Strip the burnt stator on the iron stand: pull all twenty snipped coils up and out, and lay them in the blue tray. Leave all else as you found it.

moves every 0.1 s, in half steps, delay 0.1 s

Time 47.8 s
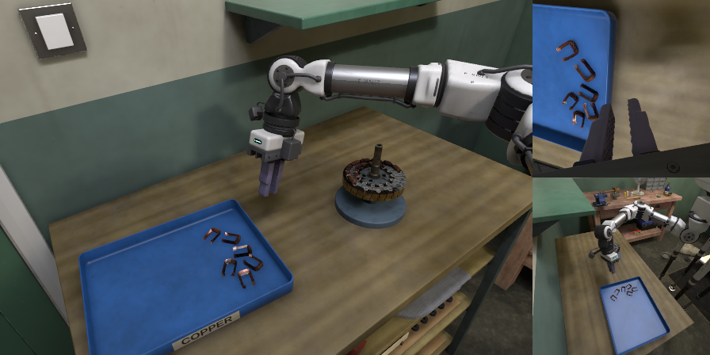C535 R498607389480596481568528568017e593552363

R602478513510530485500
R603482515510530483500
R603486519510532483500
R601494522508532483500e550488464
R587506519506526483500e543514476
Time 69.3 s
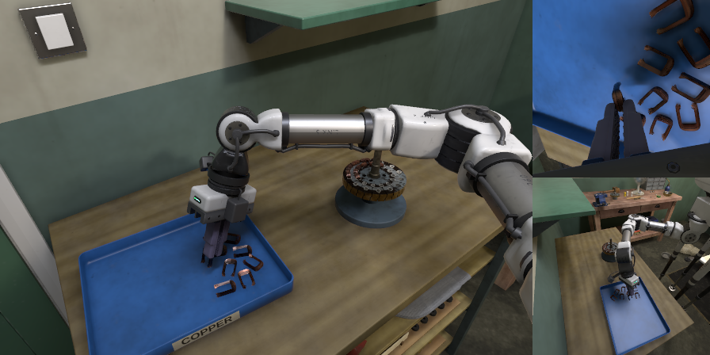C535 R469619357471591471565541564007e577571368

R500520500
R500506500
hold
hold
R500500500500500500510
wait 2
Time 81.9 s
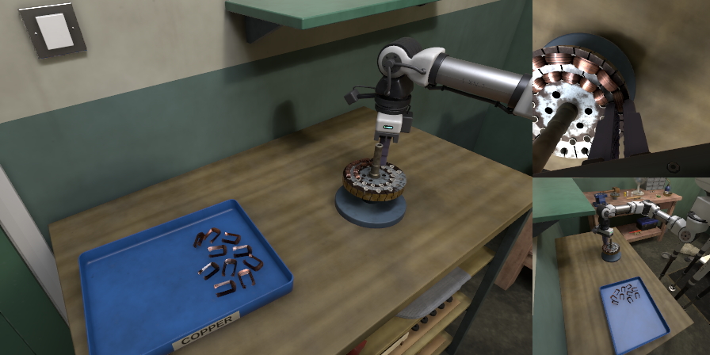C535 R561609416499600501533499594007e622560348

R500500500507500521500
R498496500503500510500
R498494500500500500500
hold
hold
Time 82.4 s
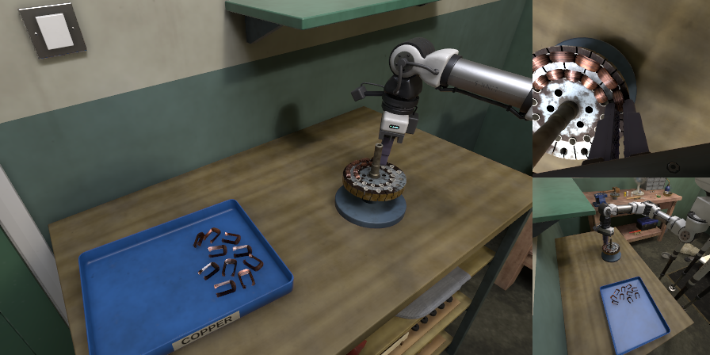C535 R561609416492600504533499594007e625562346

hold
hold
R498458500502500498500
R492422503501500494500
R466424504503500492500
R438450504
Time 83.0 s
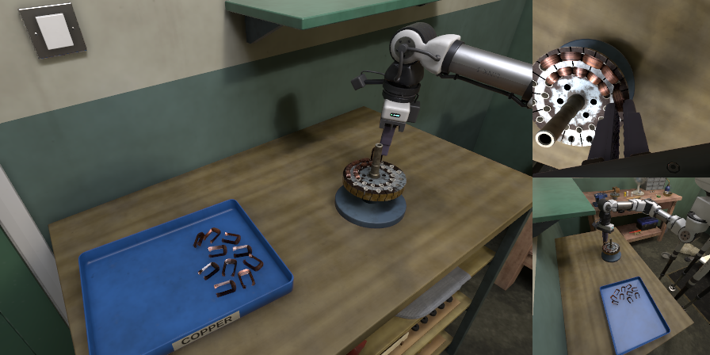C535 R559598416494600505533498594007e621554348

R418476486501500496500
R410496461
R414504438e480504515
R420508427e483504512
R420510427
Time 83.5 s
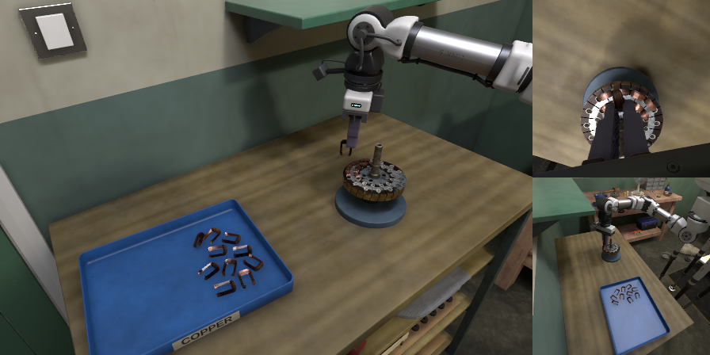C535 R537594406497600506533495594007e613551353

R415512432
R410516439
R407520447
R403522452494500503500
R402522454488500503500
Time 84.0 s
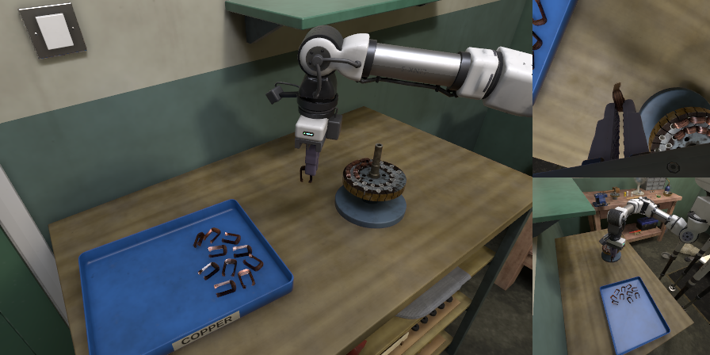C535 R515598390497600506533496594007e603550359

R400524454482500504500
R400524454479498507500
R400522454477498507500
R399522452477500507500
R399522452477500507500e413542515
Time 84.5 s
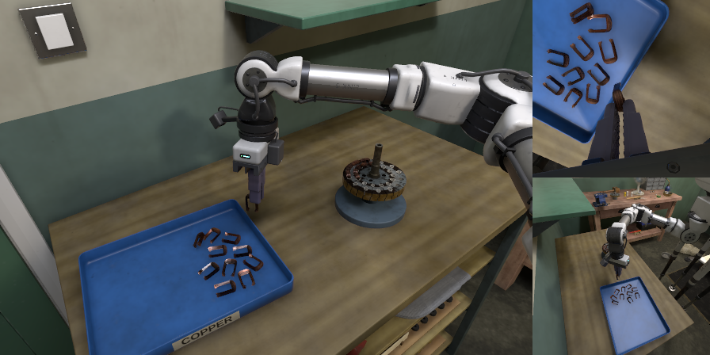C535 R488604377493599489532513594007e581556366

R402524454477500507500e416542508
R412540459474500505500
R427554465476500505500
R455558477481500506500
R480554488487500506500
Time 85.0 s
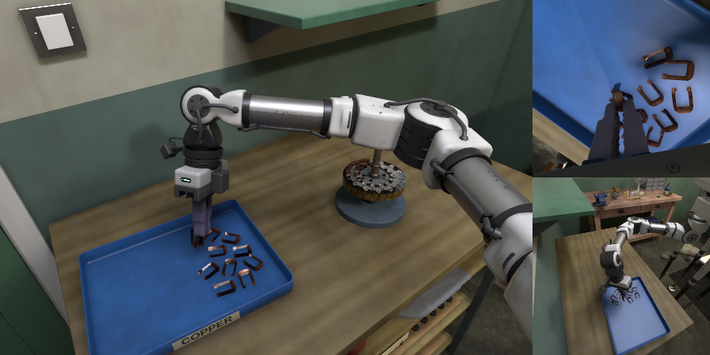C535 R461615365488593464531538587007e557570368

R496536497
R500518500
R502506500500500500500
hold
hold
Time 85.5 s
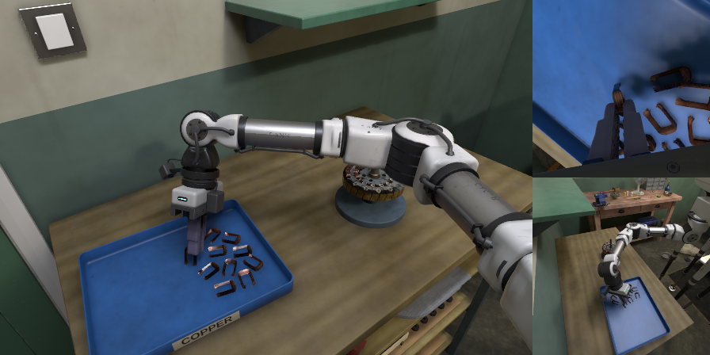C535 R460622364486591460530542586007e557574368

hold
R500500500500500500510
hold
hold
hold
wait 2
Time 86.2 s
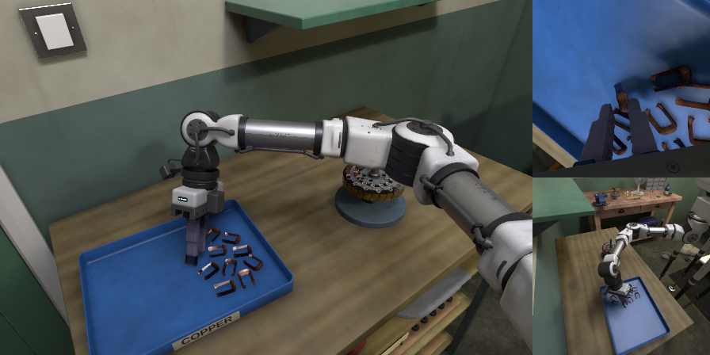C535 R460622364486591460530542585017e558574368

R505488505
R514468516
R536456528502500500500
R563456534506498499500
R585464536510494497500
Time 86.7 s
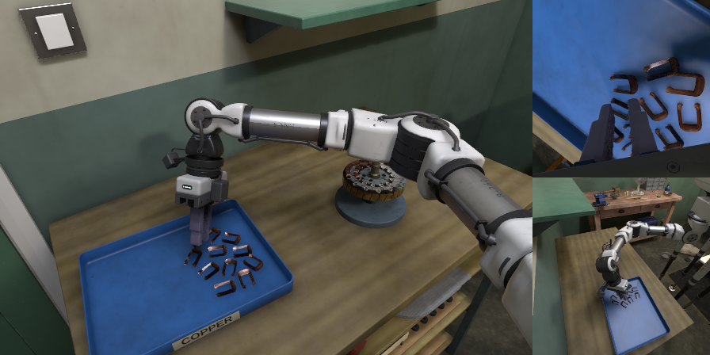C535 R464617367486591461530542586017e560571368

R597474534514492496500
R599480534516492496500
R601482536515492494500
R603482535515492494500
R601482536516492496500
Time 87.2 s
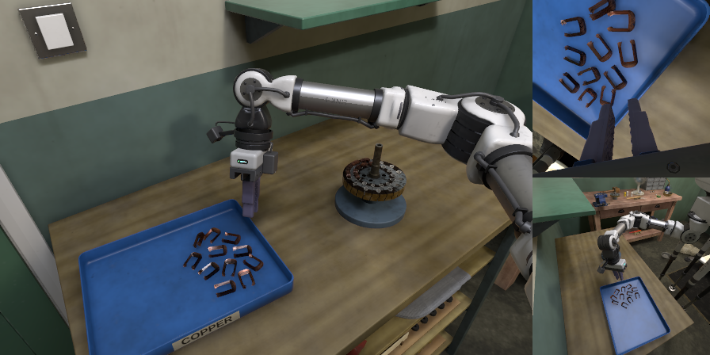C535 R490609377491596472526529592017e581564367

R601482534516490496500
R601482534516490496500
R600482540518492496500
R597484546518492498500
R590486555516492498500
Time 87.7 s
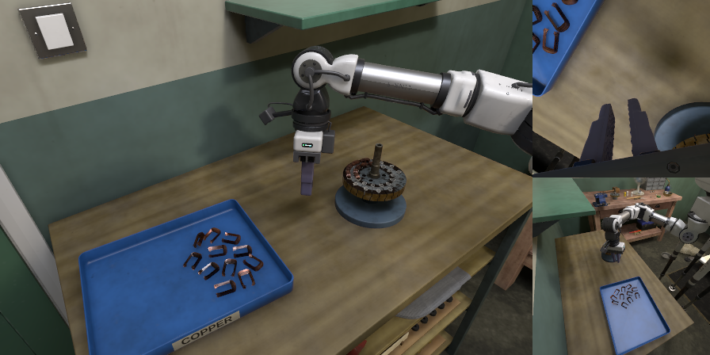C535 R518604387496599487519513597017e603558360

R585486566516492496500
R578488575514494498500
R570490580512494499500
R573494571508496499500e519508490
R581498552
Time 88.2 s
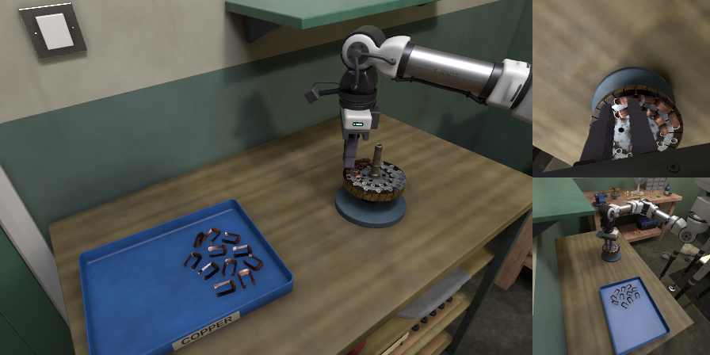C535 R540601406498600501512500599017e615556353

R576512529
R553530507500500498500
R528538499498500496500
R512534499
R502526500
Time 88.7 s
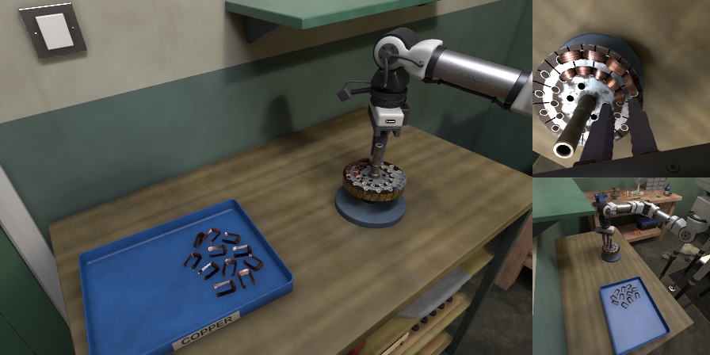C535 R557605413499600501511499599017e621560349

R500518500
R500510500
hold
R500504500498500500500
hold
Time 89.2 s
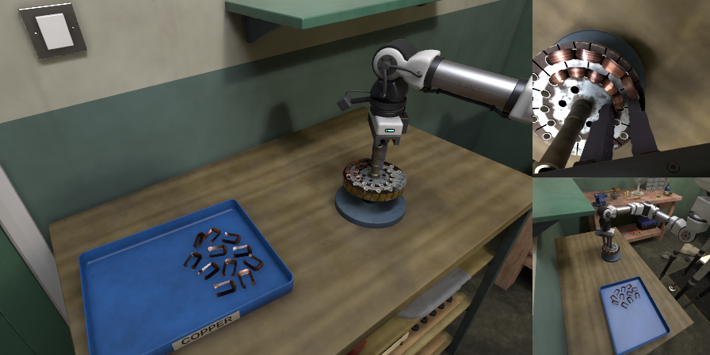C535 R557609413500600501511499599016e622562349

hold
R500504500500500500483
hold
hold
hold
hold
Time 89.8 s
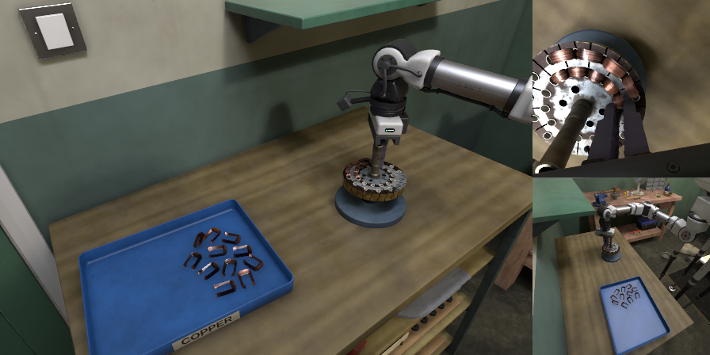C535 R557609413500600501511499599007e622562349

hold
R500504500501500506500
R500502500502500518500
R500496500501500522500
R498490500499500508500
R498466500502500498500
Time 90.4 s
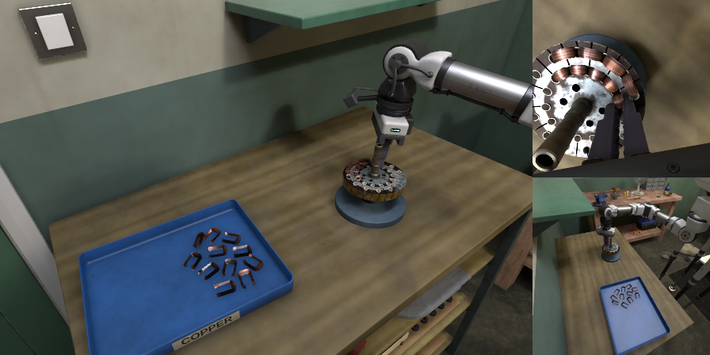C535 R557609413490600502511499599006e625565347

R498434502505500495500
R485426510505502493500
R463440527505502493500
R439464516503500496500
R421488480
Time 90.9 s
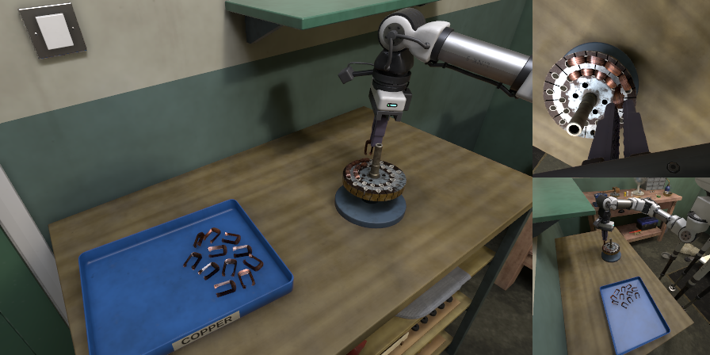C535 R553595416495600505512496599006e619555350

R415500446
R418506426
R422508421500500500500
R422512423
R420516425e464504521
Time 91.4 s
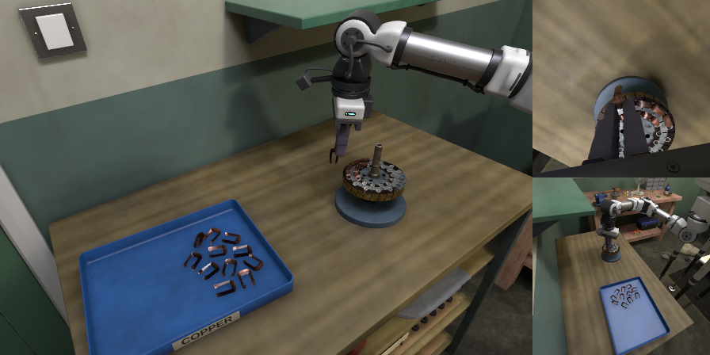C535 R532594402496600506512494599006e612553354

R418518428
R417520430498500500500
R415522430492500501500
R415524430484498500500
R414524428478498501500
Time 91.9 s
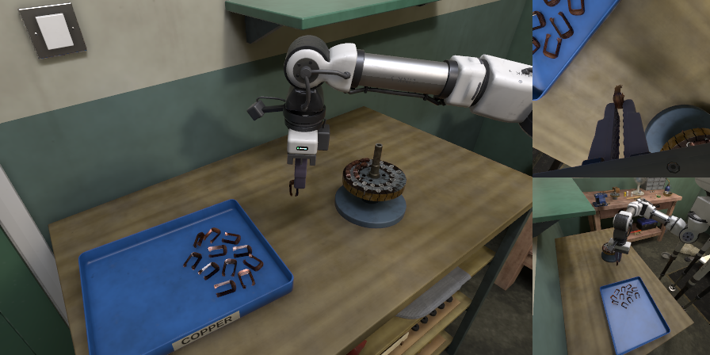C535 R507600379496600502512499599006e595554362

R414524428476500501500
R414522428474500501500
R414522426474500501500
R414522426474500503500
R419530432474500503500
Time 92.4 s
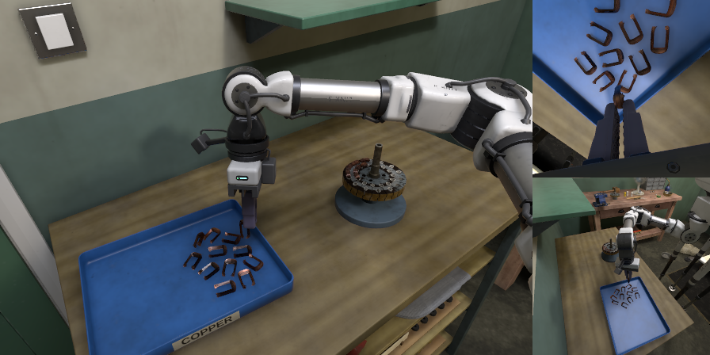C535 R485606361496598481511520597006e578559367

R430546440474500501500
R450558456478500501500e452558504
R473558475484500502500
R491546491490500501500
R500526498
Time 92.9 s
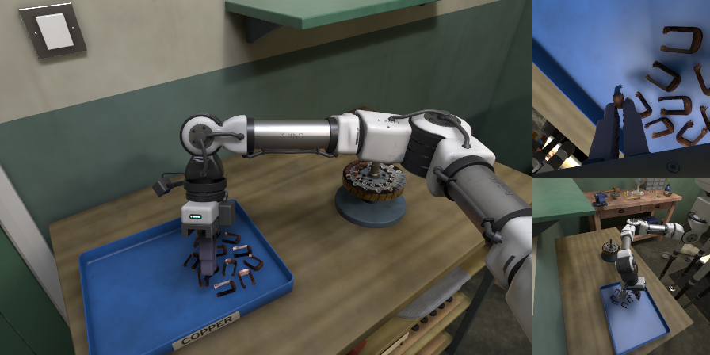C535 R469619347495592460511540591006e563572368

R500512500498500500500
hold
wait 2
R500500500500500500510
hold
hold
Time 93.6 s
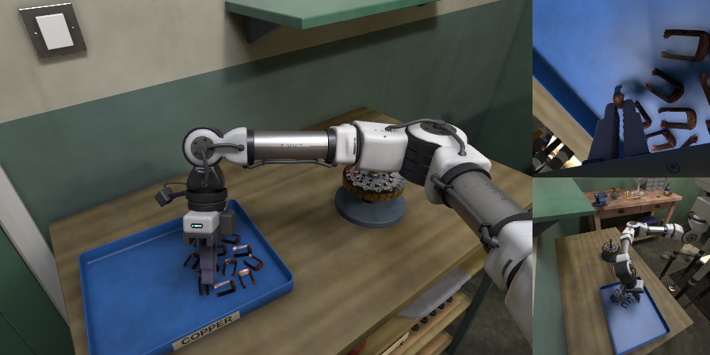C535 R469622347495591458511542590006e563574368

hold
hold
hold
R505488507
R510470519
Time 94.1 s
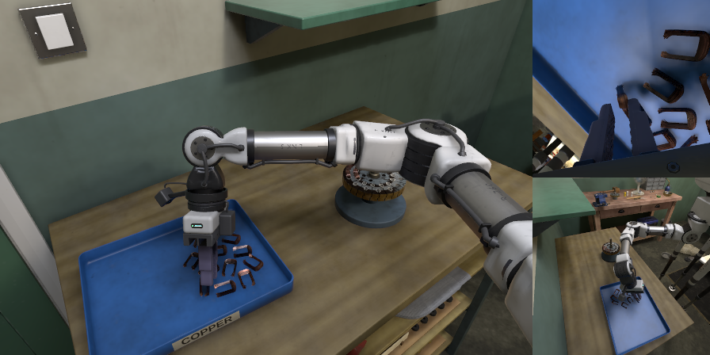C535 R469622347495591458511542590016e563574368

R527458535504498500500
R551456552506496501500
R570464562510496501500
R581474564514494500500
R583480566518492500500
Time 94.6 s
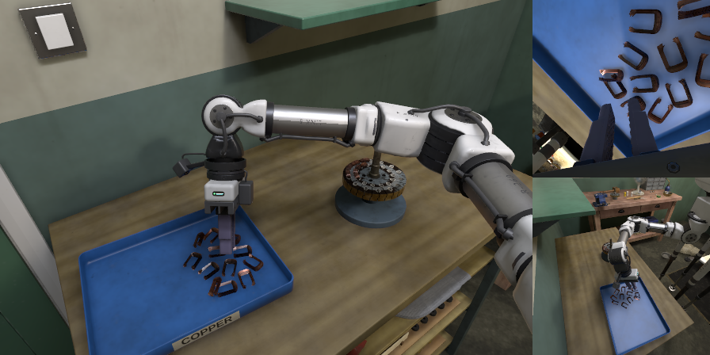C535 R482612360496593464508537593016e576567368

R585482566518492498500
R587482566518492500500
R587482566518492500500
R585482566518492500500
R583484566518492500500
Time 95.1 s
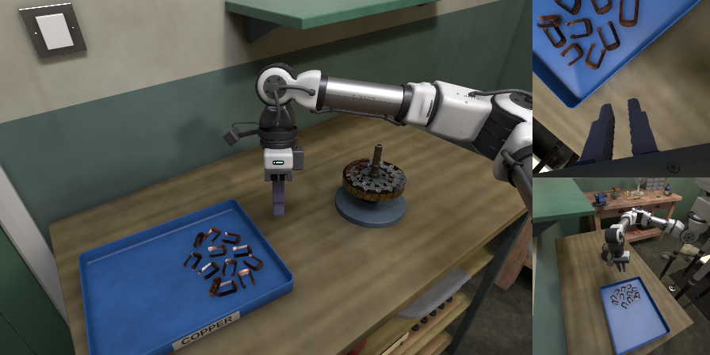C535 R505607378498598480501520598016e595561363

R583484566518492502500
R583484568518492502500
R581484570518492502500
R580486573518492502500
R578488575516492500500
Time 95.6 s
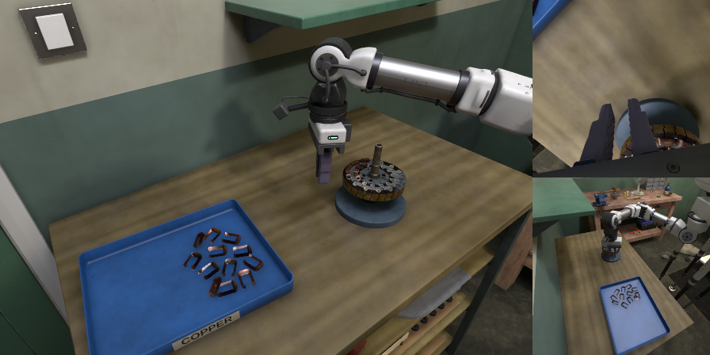C535 R528602397497600497493503600016e610559356

R576490577514494500500
R575492571
R578496563504500501500
R570510544500500500500
R551530520496500497500
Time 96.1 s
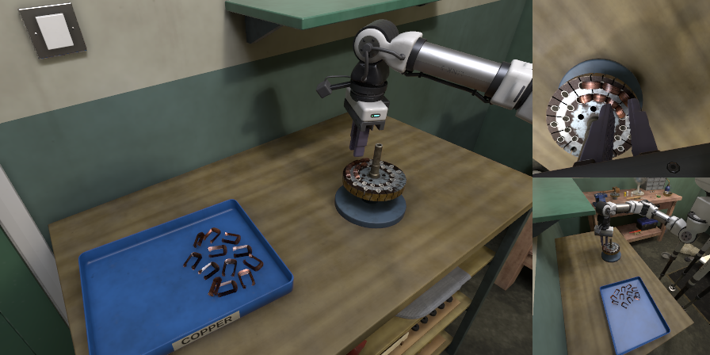C535 R549600416496600505489494599016e617559352

R527538505493500495500
R510536499493500495500
R502528498
R500518498
R500508500
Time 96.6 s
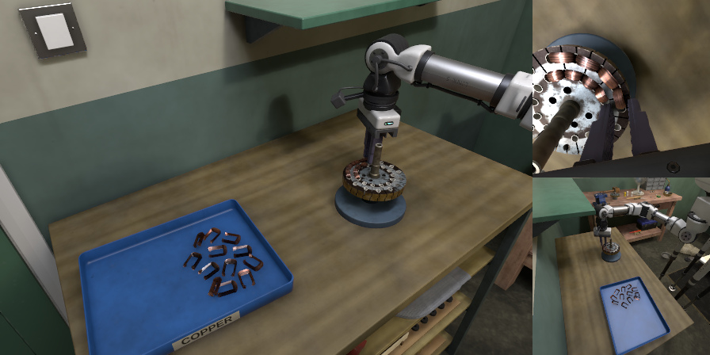C535 R554609417499600500489500599016e617562352

R500504500
hold
hold
R500504500500500498483
hold
R500504500498500500500
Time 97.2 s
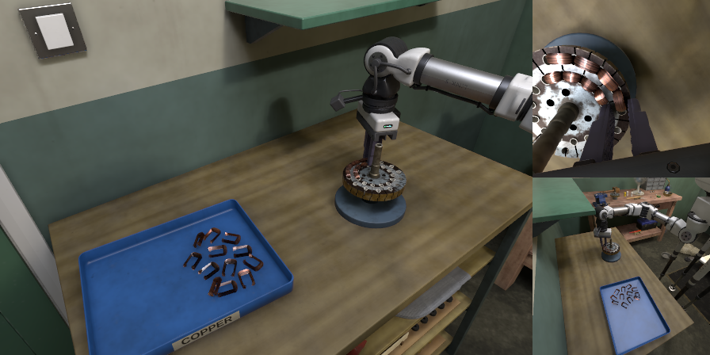C535 R554609417500600501489499599016e617562352

hold
hold
hold
R500502498499500506500
R500502498498500518500e519530490
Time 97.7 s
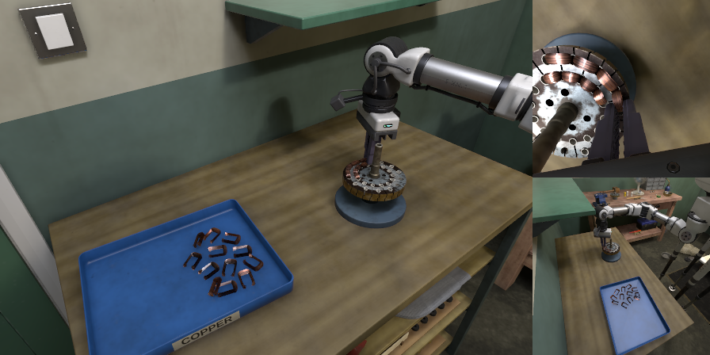C535 R554609417499600501489499599007e617562352

R500496498497500521500
R498488500497500508500
R498464500502500498500
R498434500507500495500
R481428496509500493500
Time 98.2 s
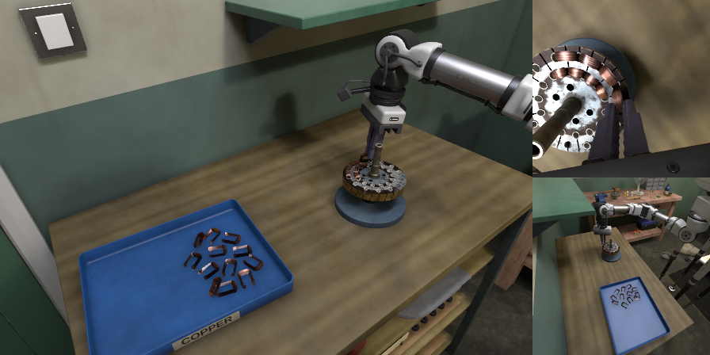C535 R555602417493600502489498599007e619561351

R455442492507500493500
R432466472505500495500
R423490447
R421502429
R420508423
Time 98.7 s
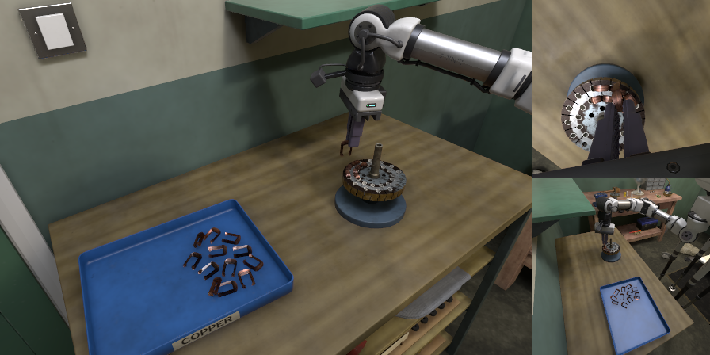C535 R539594409496600506489493599007e614555353

R416510428
R411514435
R404516445500500500500
R402518456504500500500
R399520462510500501500
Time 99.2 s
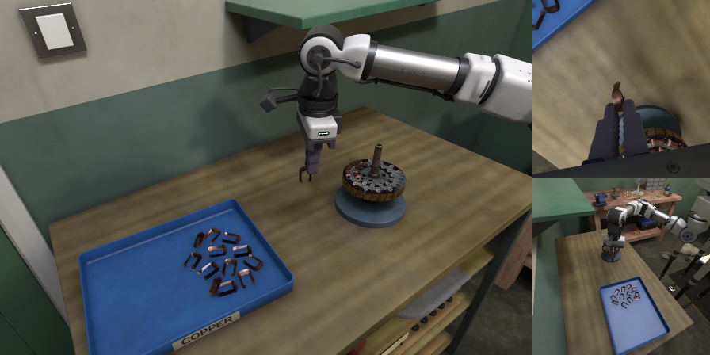C535 R515597391496600507489493599007e604554359

R397522467514500500500e425498526
R396522471516500500500e416502525
R396522471516500502500
R398520470516500502500
R398520470516500502500
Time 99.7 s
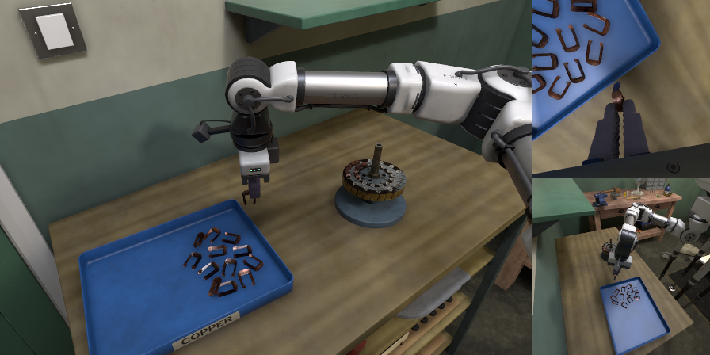C535 R486603382496598520490480597007e582553366

R395520469518500500500
R395522469518500500500
R402530472516500502500
R414544476516500502500
R437556484514500502500
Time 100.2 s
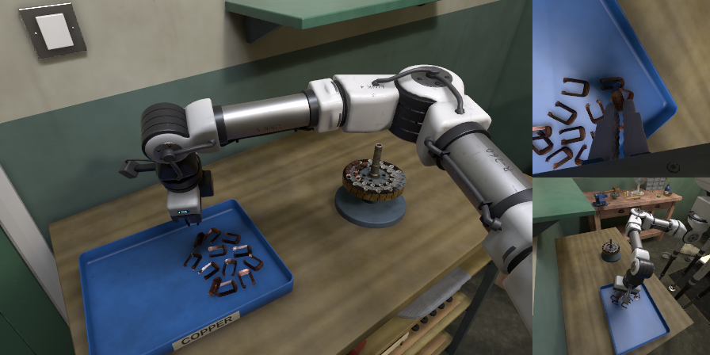C535 R457612373496593537490463592007e549553365

R469560492512500500500
R492548499508500501500
R500528500
R500512500
hold
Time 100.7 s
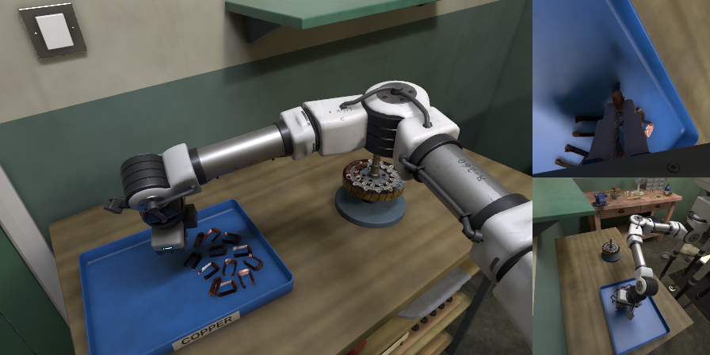C535 R452622372495590542490457590007e544557365

hold
R500500500500500500510
hold
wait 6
R502498498
R509478493
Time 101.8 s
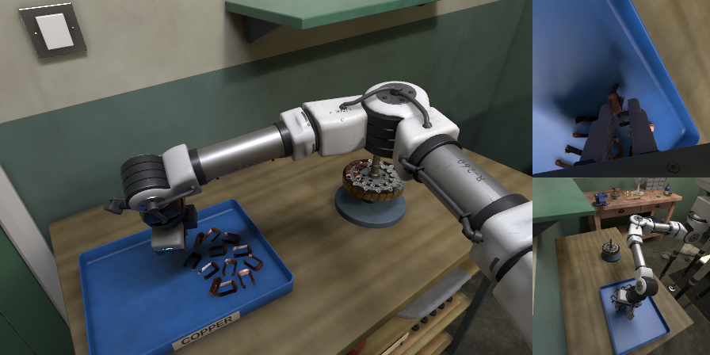C535 R452622372495590542490457590017e544557365

R523458491e525484503
R553452501496498499500
R581460518492496499500
R597470530488494500500
R601480534486492498500
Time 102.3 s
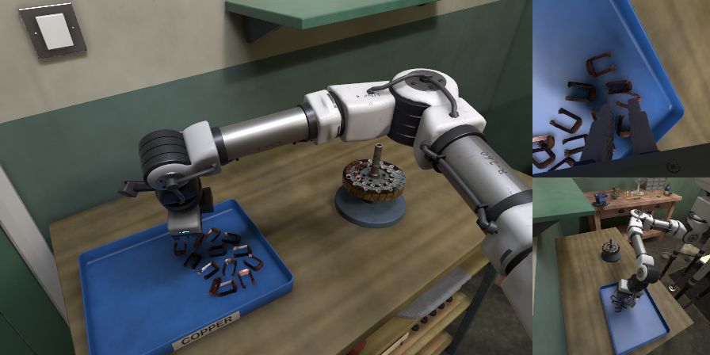C535 R466612374494592539488461591017e562552367

R601484534486492498500
R601484536484492498500
R601482536483492496500
R601482536483492496500
R601484534483492496500
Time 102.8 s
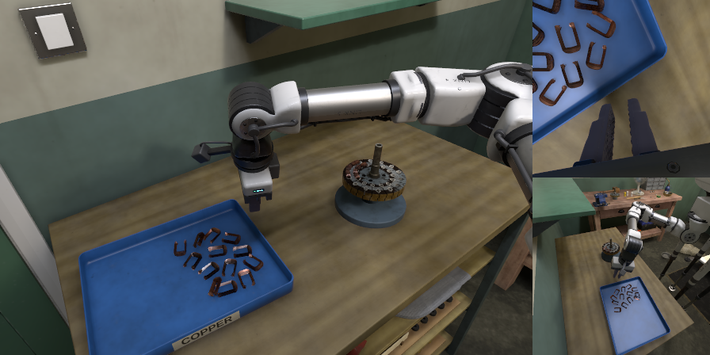C535 R491608382494596526481473594017e586552365

R601484536485492496500e581512474
R599484538485492496500
R598484540485492496500
R597486546485492496500
R594488555485492496500
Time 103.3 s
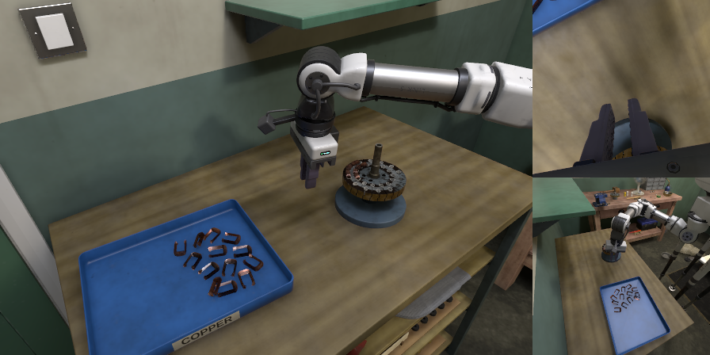C535 R521603394496599510472489595017e610554356

R588490562487492496500
R585490566492494497500
R585494564496498499500
R580500559
R561518533500500498500
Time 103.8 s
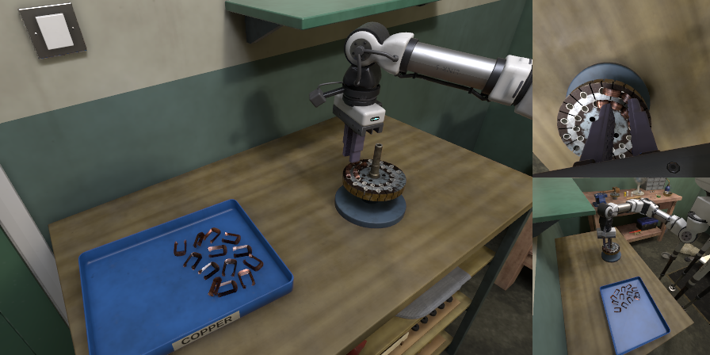C535 R543600409498600502467498594017e615555353

R537534507498500498500
R516538498498500498500
R504532500
R500522500500500498500
R500514500
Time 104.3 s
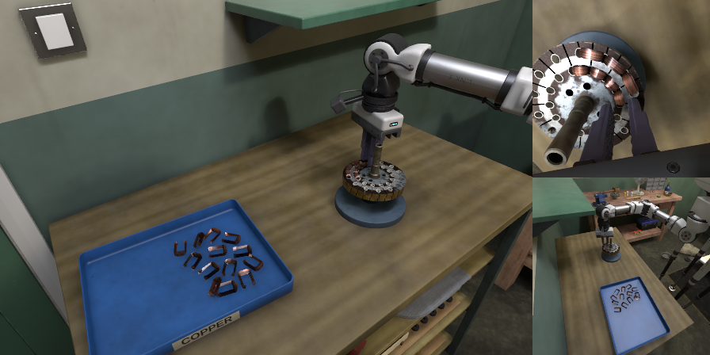C535 R553608414499600500467500594017e618559351

hold
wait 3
R500502500500500500483
hold
hold
hold
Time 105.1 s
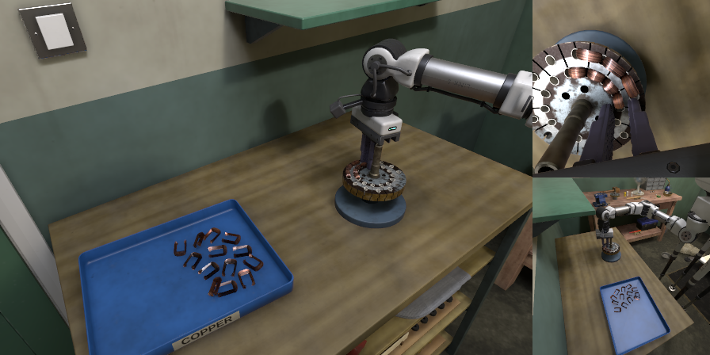C535 R553609414500600501467499594011e619559351

R500502498
hold
R500502500497500506500
R500500500494500517500
R500496500492500519500
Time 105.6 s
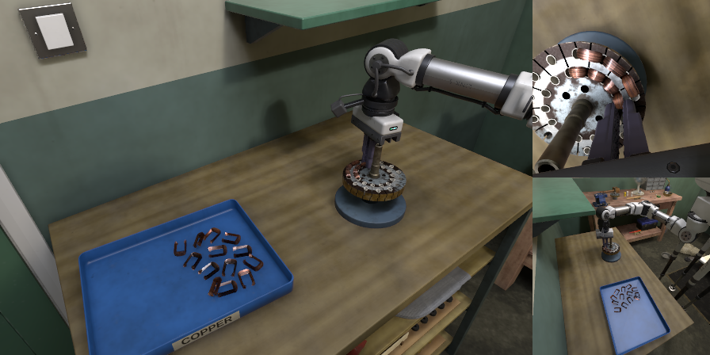C535 R553609414494600498467500594006e620561350

R498488500497500506500
R498464500501500496500
R498434498505500493500
R483428496507500491500
R457442491507500491500
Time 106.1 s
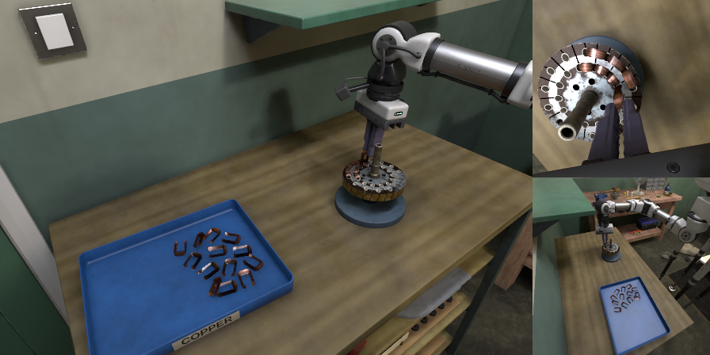C535 R551598413496600500467498594006e618555351

R432464474505500493500
R421488449
R419504434e478502515
R418510428
R416514428
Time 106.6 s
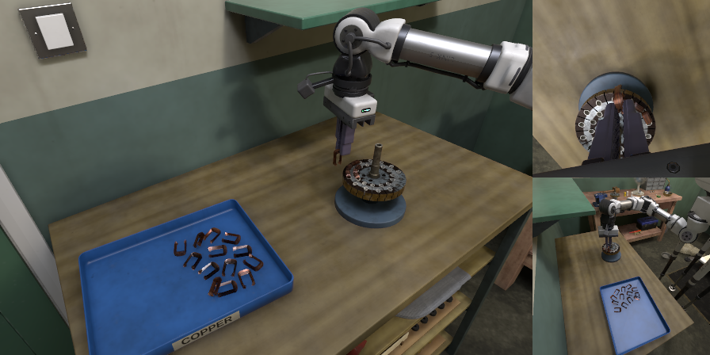C535 R533594401499600503467497594006e612551354

R415516430
R415518432500500500500
R413520436504500501500
R412520438511500505500
R412520438515500506500
